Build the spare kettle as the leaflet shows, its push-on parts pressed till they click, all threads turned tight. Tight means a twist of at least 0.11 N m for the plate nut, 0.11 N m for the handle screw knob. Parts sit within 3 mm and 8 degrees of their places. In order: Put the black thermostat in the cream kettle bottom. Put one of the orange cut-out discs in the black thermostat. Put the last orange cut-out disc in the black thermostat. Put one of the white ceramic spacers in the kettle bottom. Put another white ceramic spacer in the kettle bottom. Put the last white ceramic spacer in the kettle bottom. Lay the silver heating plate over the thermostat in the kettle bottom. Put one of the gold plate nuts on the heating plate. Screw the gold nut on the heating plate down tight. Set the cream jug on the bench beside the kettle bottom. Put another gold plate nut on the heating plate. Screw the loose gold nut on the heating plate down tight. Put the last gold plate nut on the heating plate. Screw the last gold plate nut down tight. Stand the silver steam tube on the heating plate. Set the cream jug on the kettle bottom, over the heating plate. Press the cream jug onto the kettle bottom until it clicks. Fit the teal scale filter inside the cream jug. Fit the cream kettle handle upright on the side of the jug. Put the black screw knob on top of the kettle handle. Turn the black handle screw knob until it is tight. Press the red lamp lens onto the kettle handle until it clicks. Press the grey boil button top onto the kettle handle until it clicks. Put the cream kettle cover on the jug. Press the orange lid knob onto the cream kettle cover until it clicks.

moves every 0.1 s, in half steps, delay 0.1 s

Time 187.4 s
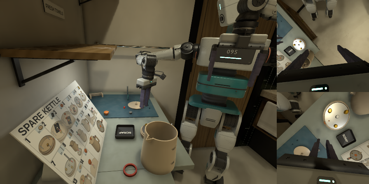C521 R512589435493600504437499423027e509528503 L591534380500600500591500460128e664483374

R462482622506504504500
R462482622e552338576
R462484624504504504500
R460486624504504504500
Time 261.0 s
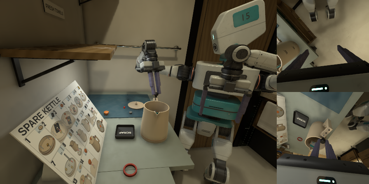C521 R529566421518590461591500541022e510543512 L591573380500600500591500460128e664522374

hold
hold
hold
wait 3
R500504502498500500500
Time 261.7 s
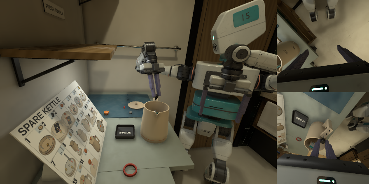C521 R529568421518590461591500542022e510544512 L591573380500600500591500460128e664522374

R500510502
R500512500
R500512500
R500512500
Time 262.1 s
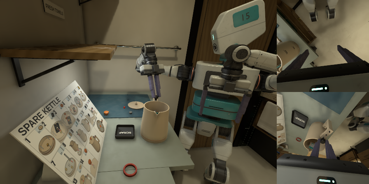C521 R529570421518590460591500542022e510544513 L591573380500600500591500460128e664522374

R500512500
hold
hold
R500500500
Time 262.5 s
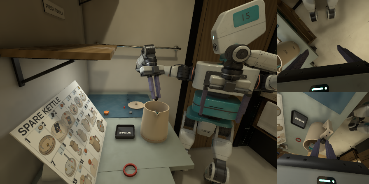C521 R529571421519590460591500542022e510545514 L591573380500600500591500460128e664522374

hold
hold
hold
R500500500500500500510
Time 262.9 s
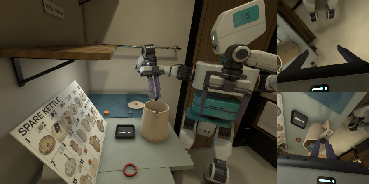C521 R529571421519590460591500542023e510545514 L591573380500600500591500460128e664522374

hold
hold
hold
hold
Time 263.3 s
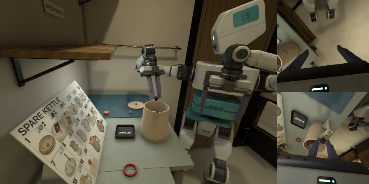C521 R529571421519590460591500542033e510545514 L591573380500600500591500460128e664522374

R498500502512500505500
R498498504527500513500
R500498502535498516500
R500500502537500518500
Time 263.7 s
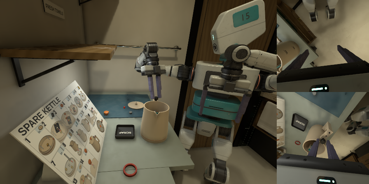C521 R529571421513595472590500543033e508542508 L591573380500600500591500460128e664522374

R498504502537500518500
R498506502535496516500
R498506500523460513500
R500502500508416506500
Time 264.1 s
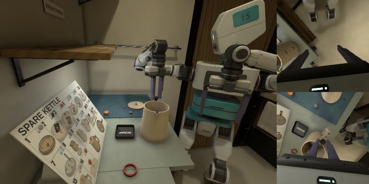C521 R529572421501600498588500547033e507536489 L591573380500600500591500460128e664522374

R500500502500390502500e500502496
R500500500498384500500
R500500500500384500500e500496504
R500500500500384500500e502488506
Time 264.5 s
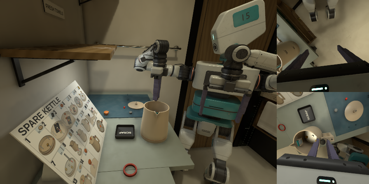C521 R529572422500600500526500596033e507536486 L591573380500600500591500460128e664522374

R500500500498384500500
R500500500500384500500
R500500500500384500500
R500500498500386500468e500500498
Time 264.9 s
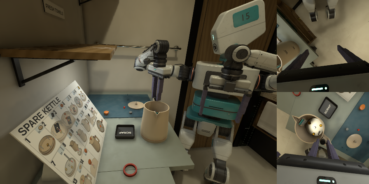C521 R529572422500600500443500582033e507535486 L591573380500600500591500460128e664522374

R500500500500422500500
R500500500500468500500
hold
hold
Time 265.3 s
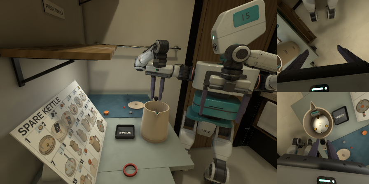C521 R529572421500600500412500548026e507536486 L591573380500600500591500460128e664522374

hold
R500500500500504500500
R500500500500538500500
R500500500500584500500
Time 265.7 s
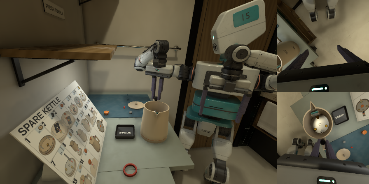C521 R529572421500600500415500552023e507536486 L591573380500600500591500460128e664522374

R500500500500608500500
R500500500500612500500
R500500500500612500500e502490504
R500500500500612500500
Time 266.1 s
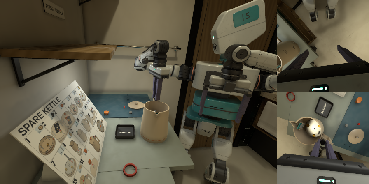C521 R529572421500600500477500597023e507536486 L591573380500600500591500460128e664522374

R500500500500614500500
R500500500500614500500
R500500500500612500500e502490502
R500500500500612500500
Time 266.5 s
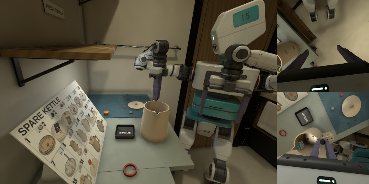C521 R529572422500600500558500581023e507534487 L591573380500600500591500460128e664522374

R500500500500614500500
R500500500500614500500
R500500500500612500500
R500500500500612500500e502490504
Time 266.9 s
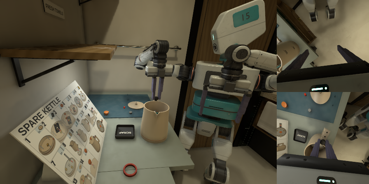C521 R529572422500600500599500510023e508533488 L591573380500600500591500460128e664522374

R500500500500612500500
R500500500500612500500
R500500500500614500500
R500500500500614500500e502490504
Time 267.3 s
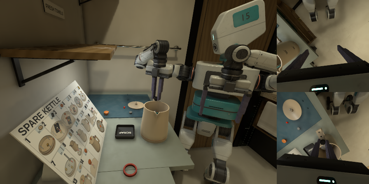C521 R529572422500600500574500432023e508532488 L591573380500600500591500460128e664522374

R500500500500612500500
R500500500500612500500
R500500500500614500500
R500500500500614500500e502492504
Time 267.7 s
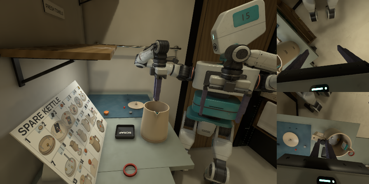C521 R529572421500600500498500400023e508530489 L591573380500600500591500460128e664522374

R500500500500612500500
R500500500500610500510
R500500500500574500500
R500500500500530500500
